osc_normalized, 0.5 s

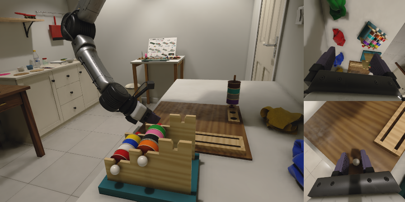R 64 -205 54, -54 55 -64, 71 70 0, 34. L 606 135 402, 0 0 -100, 0 -100 0, 94. Base. Camera 654 6 356, -88 -31 -35, -32 95 -6

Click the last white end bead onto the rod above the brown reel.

[0.005, -0.001, -0.127, 0.000, 0.000, 0.000, 0.28, 0.000, 0.000, 0.000, 0.000, 0.000, 0.000, -1.00, 0.000, 0.000, 0.000]
